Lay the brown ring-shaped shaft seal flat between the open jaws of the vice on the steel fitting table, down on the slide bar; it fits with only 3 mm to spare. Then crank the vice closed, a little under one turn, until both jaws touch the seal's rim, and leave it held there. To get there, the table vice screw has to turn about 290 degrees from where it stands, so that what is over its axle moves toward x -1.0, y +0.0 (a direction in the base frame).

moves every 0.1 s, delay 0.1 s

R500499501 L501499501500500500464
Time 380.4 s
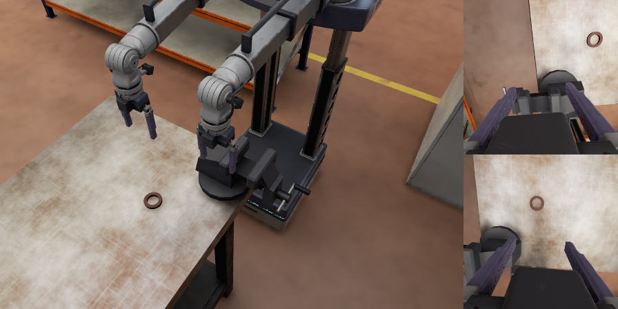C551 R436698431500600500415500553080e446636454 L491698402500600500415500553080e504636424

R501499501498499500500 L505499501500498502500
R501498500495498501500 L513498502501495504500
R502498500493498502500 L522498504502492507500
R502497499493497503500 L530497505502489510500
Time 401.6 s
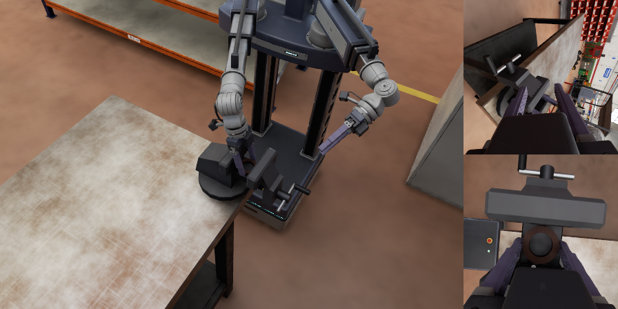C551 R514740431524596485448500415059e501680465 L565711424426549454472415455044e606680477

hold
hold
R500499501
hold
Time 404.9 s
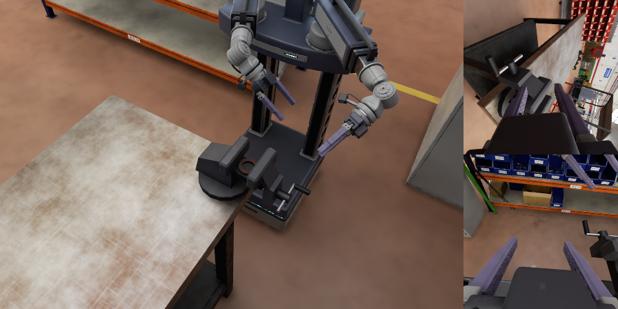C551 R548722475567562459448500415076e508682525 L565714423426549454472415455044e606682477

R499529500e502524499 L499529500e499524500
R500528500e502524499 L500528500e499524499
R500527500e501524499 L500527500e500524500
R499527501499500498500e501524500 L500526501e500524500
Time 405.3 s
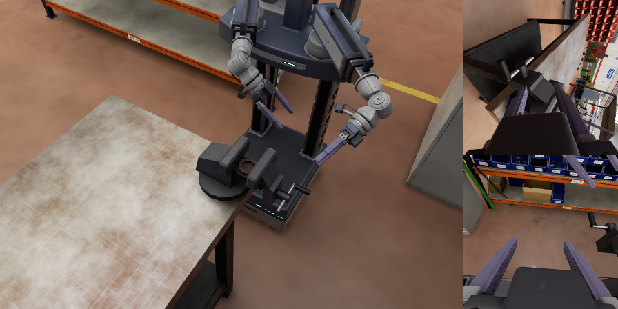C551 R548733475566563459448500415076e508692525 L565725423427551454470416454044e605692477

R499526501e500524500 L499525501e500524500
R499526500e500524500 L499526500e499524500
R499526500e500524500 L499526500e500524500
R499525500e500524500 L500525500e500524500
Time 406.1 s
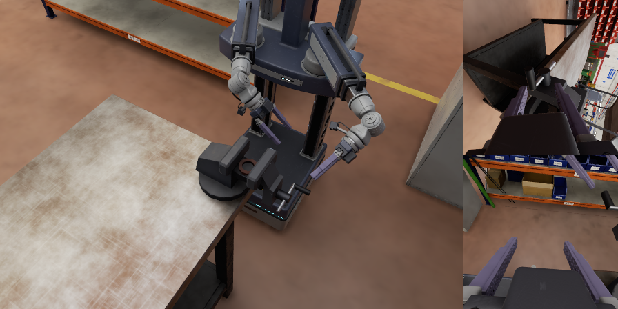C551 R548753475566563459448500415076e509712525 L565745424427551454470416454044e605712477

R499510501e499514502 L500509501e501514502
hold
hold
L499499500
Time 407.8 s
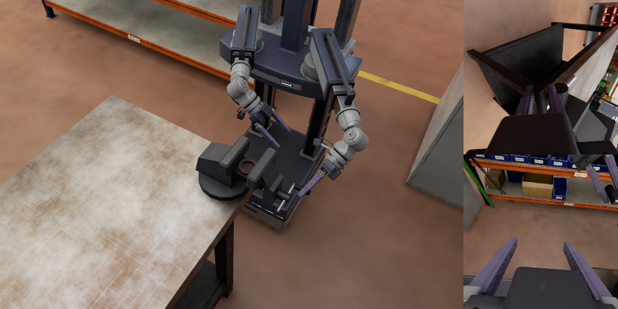C551 R547757475567562459448500415076e508718525 L556758416435564459465427441018e595718467

hold
hold
L499499500500500500495
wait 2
L500503500502499498500
L500508500504499496500
L499514499507498494500
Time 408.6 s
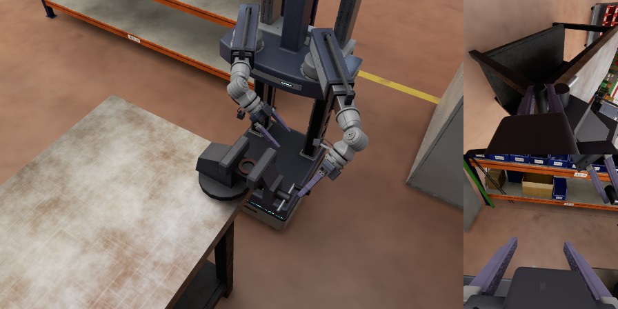C551 R547756475567561459448500415076e508718525 L556759416437566460464428440018e594718467

L499516499508498492500
L498516497508497492500
L497515496508497492500
L496514495508498492500
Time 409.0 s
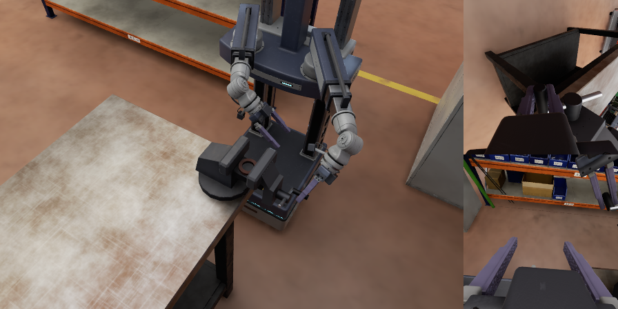C551 R547756475567562459448500415076e508718525 L556765415445576465459439433018e590718463

L495512493507498493500
L494511492507498493500
L493511489506498493500
L491509486506498493500
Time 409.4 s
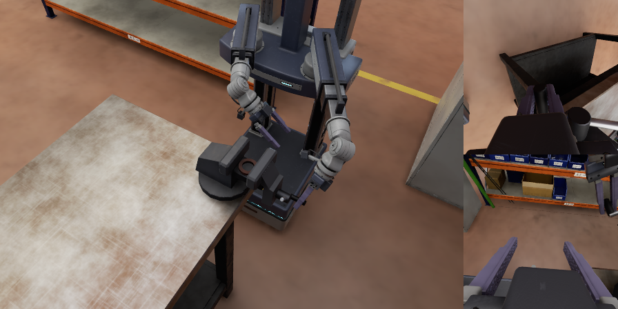C551 R548756475567562459448500415076e508718525 L554771412454584471454450426018e585718457

L489507483505498495507
L486503480502499497500
L484499478
L485495479498500502505
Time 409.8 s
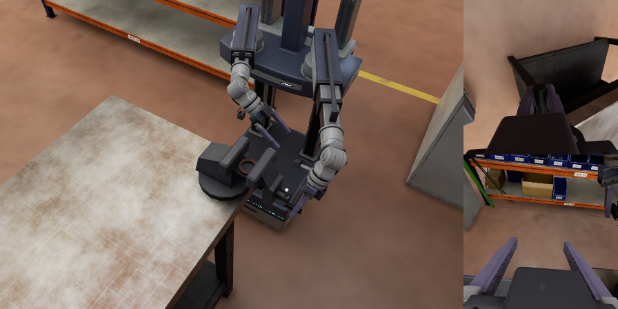C551 R548757475567562459448500415076e508718525 L550774406461589475452457423018e578718448

L486492481497501505500
L487489482495501508500
L488485483493502510500
L489482486491502511500
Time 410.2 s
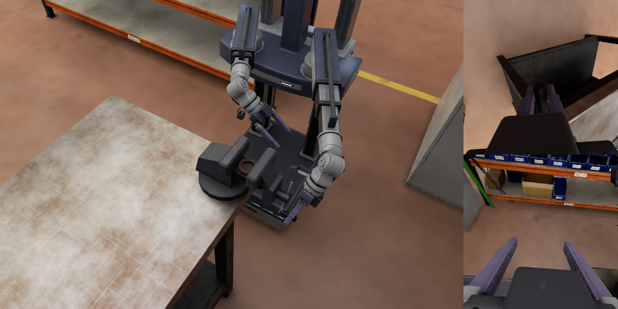C551 R547757475567562459448500415076e508718525 L545771399454584471454450426018e576718442

L490479487490502512500
L492478491490502512500
L494476493490503512500
L496475497490503511500
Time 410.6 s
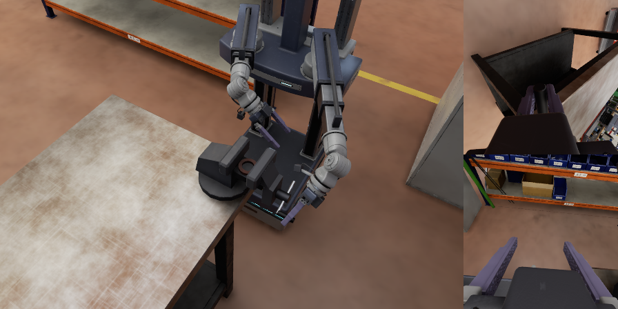C551 R547757475567562459448500415076e508718525 L541763394441572462461434436018e579718442

L498475499490503511500
L500476502490502510500
L501477504491502509500
L503480507492502507500
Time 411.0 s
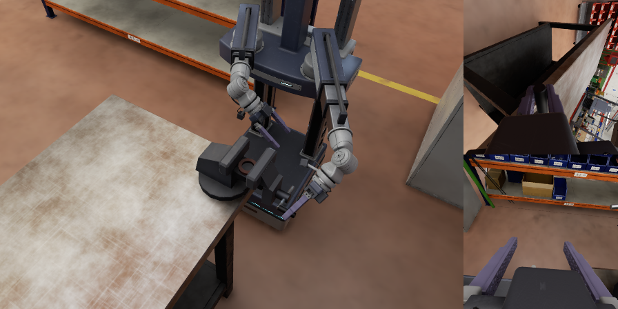C551 R547757475567561459448500415076e508718525 L541754393431557456468421448018e584718445

L504482508493502507500
L505484509494501506500
L505486510495501505500
L505488510496501504500
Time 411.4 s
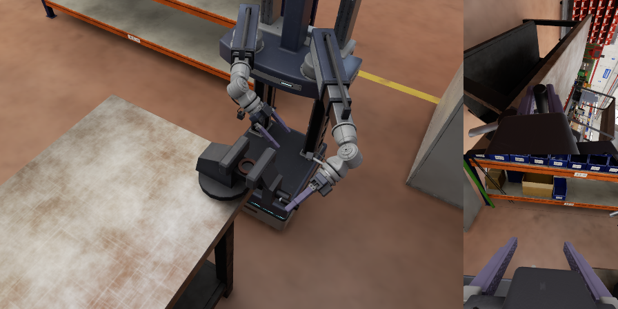C551 R547757475567562459448500415076e508718525 L542747396425547452473414457018e589718451

L506488511497501503500
L507489512497501503500
L507491513
L507494513499500502500
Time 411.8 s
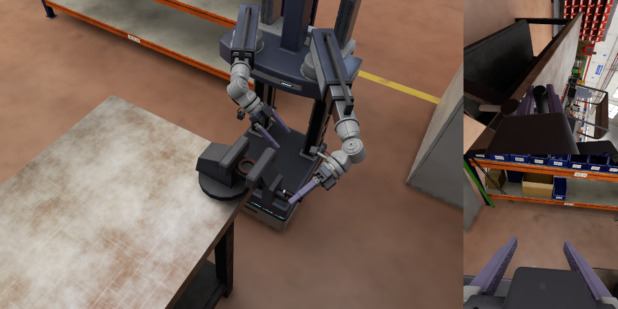C551 R547757474567562459448500415076e508718525 L545744401423541451476411462018e592718456

L509495515
L510497518
L511500520501500500500
L512504521503500499500
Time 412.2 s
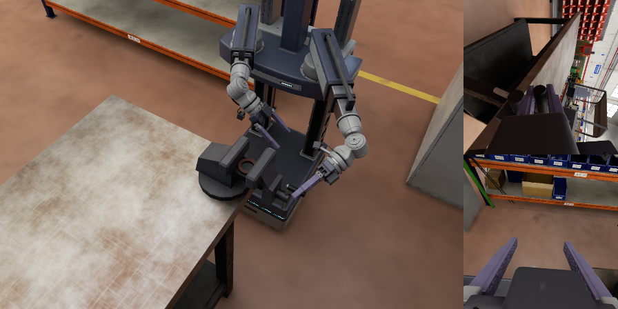C551 R547757474567562459448500415076e508718525 L548744406423541451477410462018e594718461

L512508521505499497500
L510510518505499497500
L508511514506499496500
L506511510505500497500
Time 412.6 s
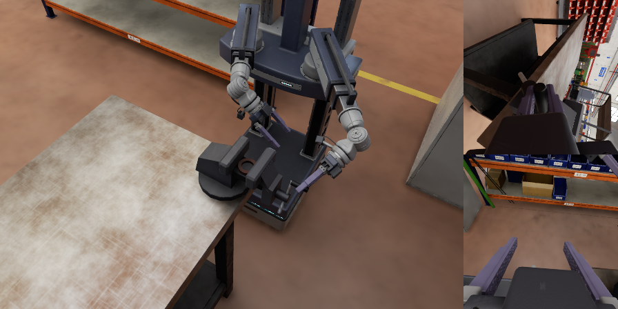C551 R547756475567562459448500415076e508718525 L552746412425545452475413458018e596718467

L504510507505499497500
hold
hold
hold
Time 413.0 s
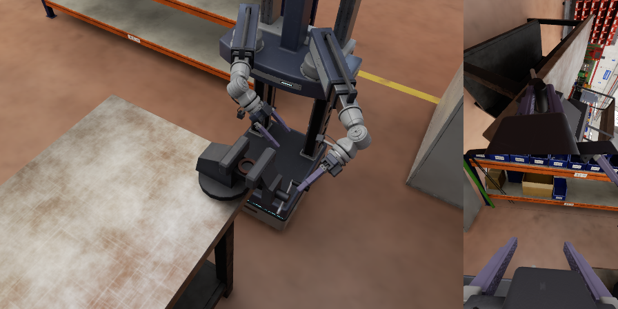C551 R547756475567561459448500415076e508718525 L553748414426548453474415454018e597718468

L500505502501501498540
L500504501501501499540
L500503501501501499540
L501501501501500500540
L504497503500500501536
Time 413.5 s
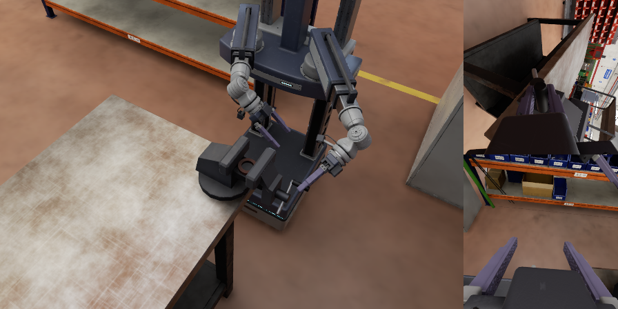C551 R547757475567561459448500415076e508718525 L553749414426549453473415455024e597718468

L508495504498500501500
L516496497496499499500
L523499487494496496500
L529503476494494493500
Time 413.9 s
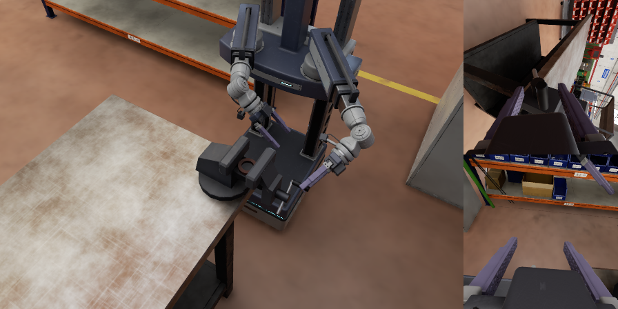C551 R547757475567561459448500415076e508718525 L557748414426547452473414457060e600718470

L532506470494492491500
L531507469494492490500
L527506472495492490500
L521504479496494493500
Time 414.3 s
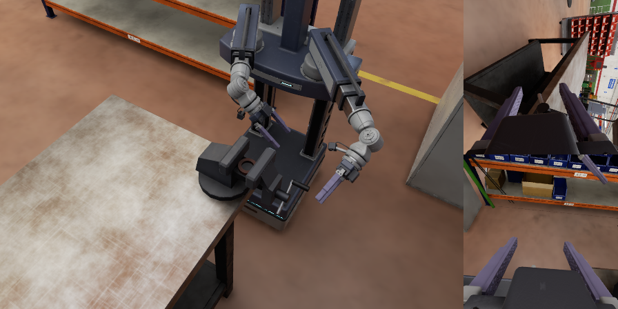C551 R547757475567562459448500415076e508718525 L569750404437550441468414461060e604718465

L515502485497496495500
L511501489498497496500
L509501491498497496500
L505500495
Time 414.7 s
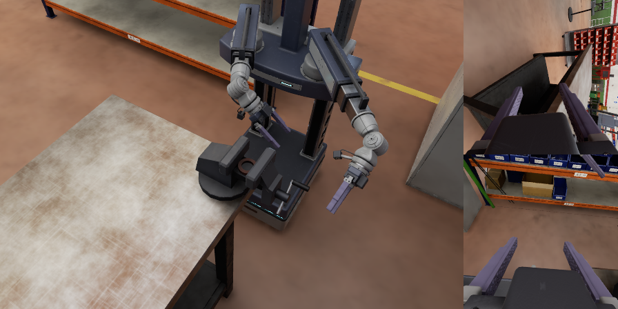C551 R547757475567562459448500415076e508718525 L576751396445552435463415463060e606718462

hold
hold
hold
hold
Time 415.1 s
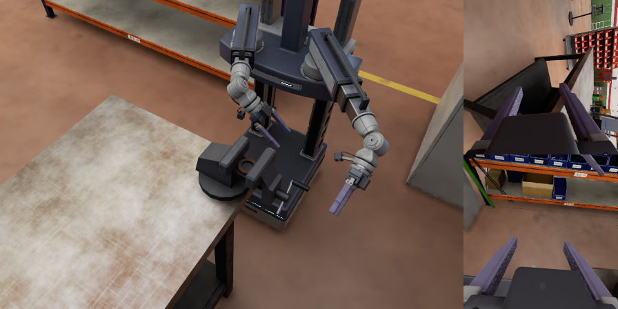C551 R547757475567562459448500415076e508718525 L578751395447553434462415463060e606718461

hold
hold
hold
hold
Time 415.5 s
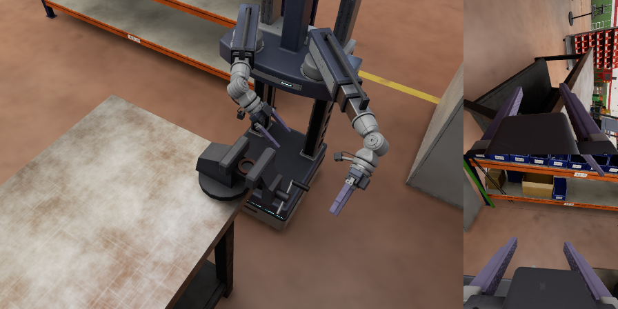C551 R547757475567562459448500415076e508718525 L578751395447553434462415463060e606718461

hold
hold
hold
hold
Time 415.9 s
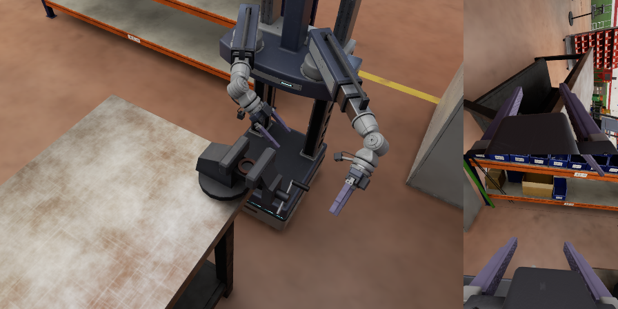C551 R547757475567562459448500415076e508718525 L578751395447553434462415463060e606718461

done
